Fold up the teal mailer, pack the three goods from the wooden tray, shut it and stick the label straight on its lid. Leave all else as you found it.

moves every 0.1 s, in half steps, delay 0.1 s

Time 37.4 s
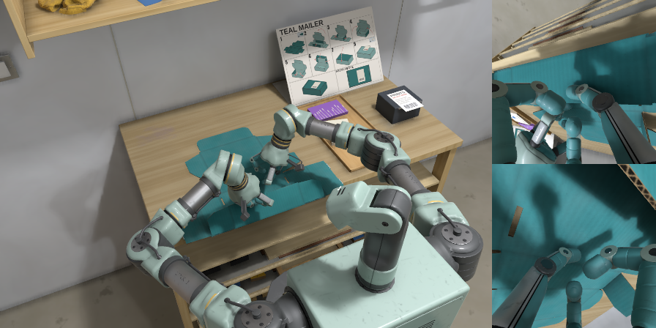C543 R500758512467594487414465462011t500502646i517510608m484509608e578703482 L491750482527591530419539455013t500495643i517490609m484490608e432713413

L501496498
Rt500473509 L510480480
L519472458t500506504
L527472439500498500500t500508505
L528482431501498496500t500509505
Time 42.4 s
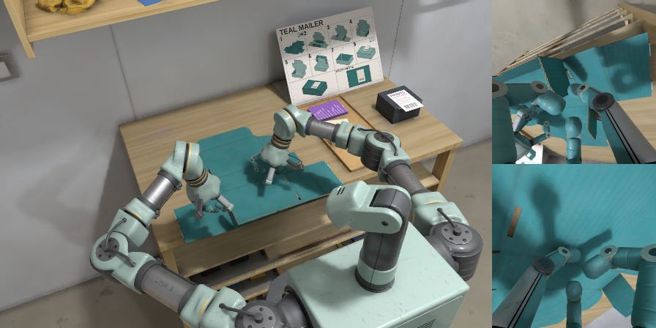C543 R500758512467594487414465462010t500501645i517510608m484509608e579703482 L462737465524596517415529456010t500499646i517490609m484490608e418698398

L384542443520478477500
L387554446519480479500
L395566453517482480500
L418586462514484483500
L443596474510488488500
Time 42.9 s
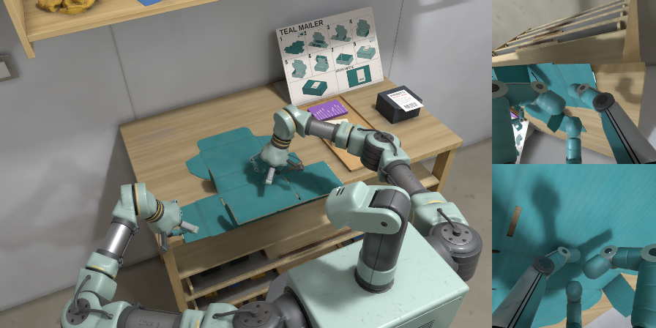C543 R500758512467594487414465462010t500501646i517510608m484509608e579703482 L439747454535588533427548450010t500499646i517490609m484490608e407709370

Rt500477510 L469576484506492494500
L485544493
hold
hold
hold
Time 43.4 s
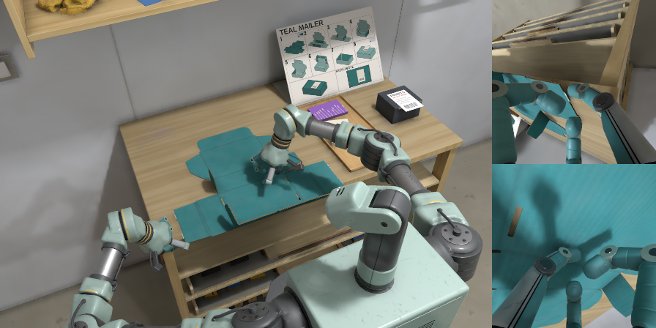C543 R500758512467594487414465462010t500501646i517510608m484509608e579703482 L434758452537585538432553449010t500499646i517490609m484490608e407716360

hold
L511518504
L524536510
L543534516
L552518522
Rt500475509 L543488524498504508500
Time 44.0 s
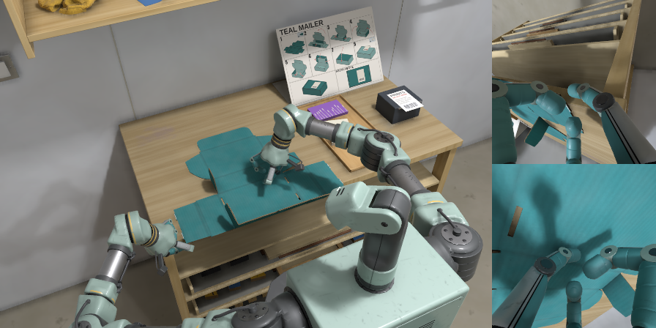C543 R500758512467594487414465462010t500501646i517510608m484509608e579703482 L438763454537585538432552449010t500499646i517490609m484490608e408719362

L528462525495510517500
L514432529495512523500
L513410538492514527500
L521398546492514527500
Rt500476510 L532392552492516527500
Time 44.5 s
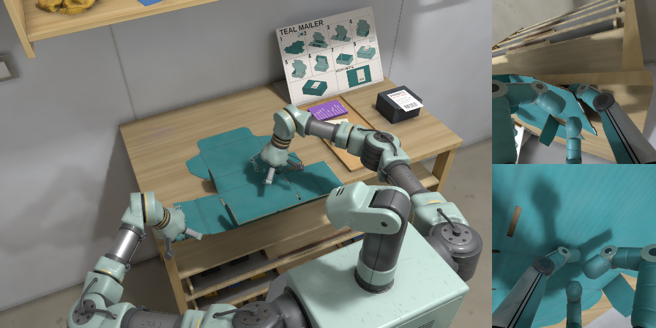C543 R500758512468594487414465462010t500501646i517510608m484509608e579703482 L442751460527591532422540453010t500500647i517490609m484490608e409711375

L545398558492516527500
L556406562492516527500
L569418568491514529500t500499499
L578430571494514527500
L587444576496510520500
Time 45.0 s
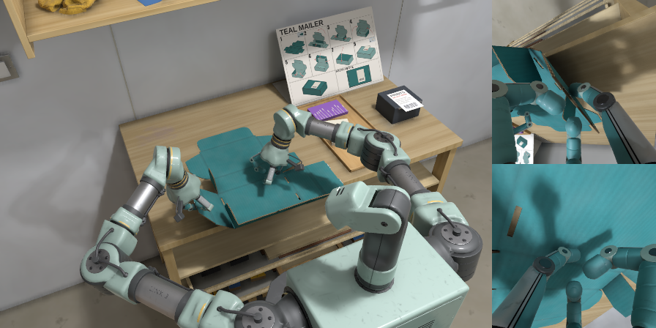C543 R500758512468594487414465462010t500501646i517510608m484509608e579703482 L451735471515596525412524459010t500501647i517490609m484490608e414699392

L594458576
L602476568t500498499
L607492559499500502500
L604510549
L592522541t500496498i499502500
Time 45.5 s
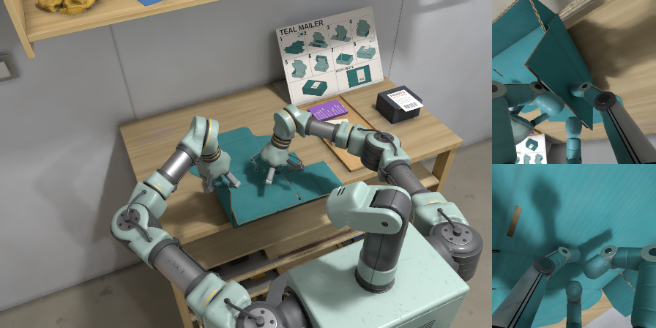C543 R500758512467594487414465462010t500501646i517510608m484509608e578703482 L472729485509597522409517462012t500503648i517488609m484490608e431690414

L562522528t500495498
L531514516t500494497i499504499
Rt500476509 L492496498t500494497i500501499
L463478484
L445466474i500499500
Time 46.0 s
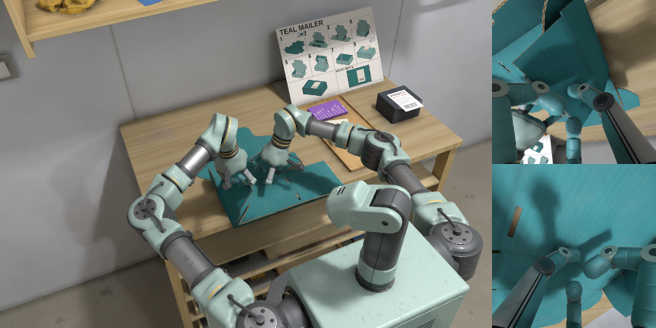C543 R500758512467594487414465462010t500501645i517510608m484509608e579703482 L477730488509597523409517462010t500498646i516491608m484490608e434690418

L436456471
Rt500476510 L431436474t500500501
L436420484
L480434517498502493500t500501501
L533466554494504486500t500502500
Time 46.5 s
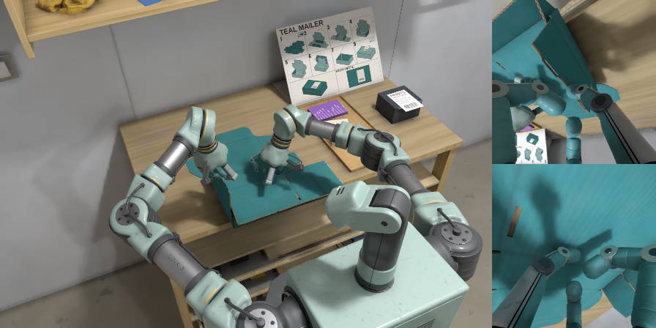C543 R500758512467594487414465462010t500501645i517510608m484509608e579703482 L465719484510597523409518462011t500497646i516490608m484490608e428683411

L569510580490504480500
R509514499 L577546589489504476500
R513484506 L565582581489504474500t500501501
R521448515501502496500 L548608567491506474500
R542432534509506497500 L531626548493504481500
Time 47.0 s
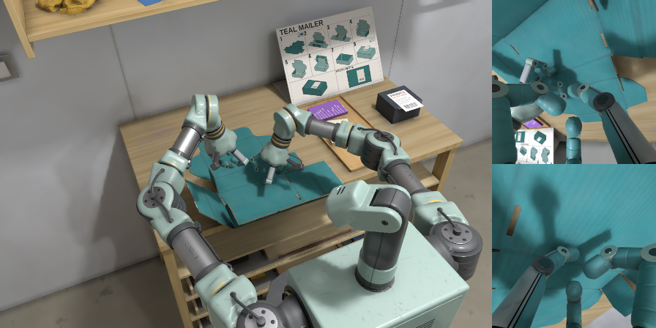C543 R501756513468594486414465463015t500492651i517510608m484509608e579701482 L477728500526595515412530463009t500500647i516490608m484490608e443688425

R562432549518508497500t500483506 L522636530497502489500
R582448559526508498500t500507498 L514640515
R593468565530508497500t500517494 L509636505501500498500
R598482568534508498500t500520492 L506612500
R599492571535508496500t500513494 L503582499
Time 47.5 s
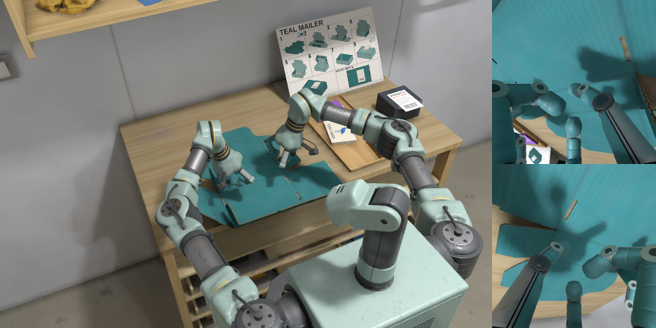C543 R514747524469595501412472463016t500490652i517510608m484509608e589695483 L481752504531594513413534464009t500500647i516490608m484490608e448702427

R599498571535508496500t500507496 L501548498
R594508567532508498500
R572542552526506498500
R546572533517504499500t500501500
R522566515 Lt500508505
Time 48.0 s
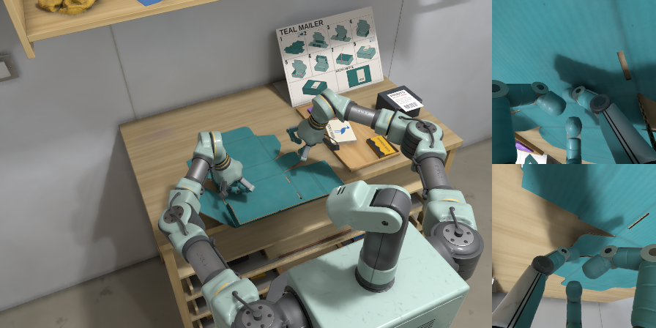C543 R532752538472593524409482462010t500500646i517510608m484509608e606698483 L480759504531594514413534464015t500492642i516490608m484490608e449708427

R511540506 Lt500509506
R504514501 Lt500510506
Lt500511507
Lt500513507
Lt500514508
Lt500515509
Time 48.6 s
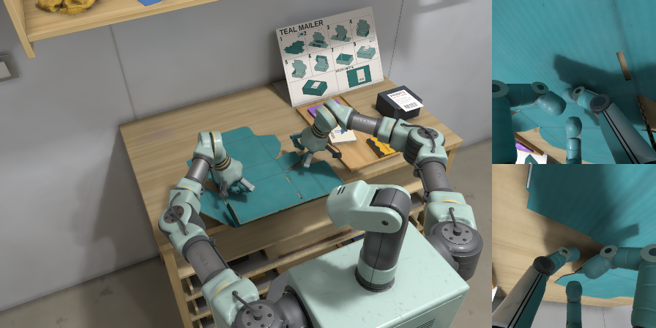C543 R534757539472592526409483462010t500500647i517510608m484509608e607701482 L480759505531594514413534464014t500492642i516490608m484490608e449708427

R498506499 Lt500516509
R494512500 Lt500517509
R483512495 Lt500519510
R470506489 Lt500520510
R463500484 Lt500521510
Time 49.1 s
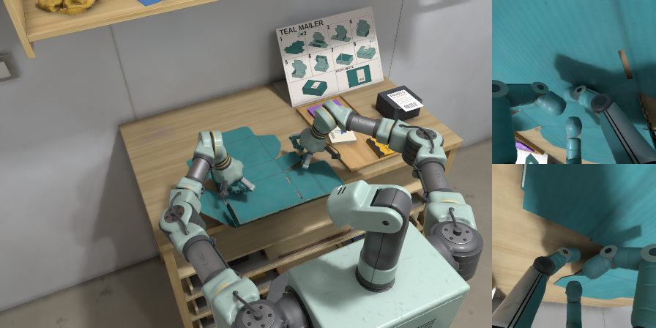C543 R532758539471592526409482462010t500501646i517510608m484509608e606702482 L481759505531594514413534464013t500494643i516490608m484490608e449708427

R462492482 Lt500522511
R466476483496498499500t500498501 Lt500523511
R469458486492498500500 Lt500524511
R466446487489496501500 Lt500525511
R459444483487496502500 Lt500526511
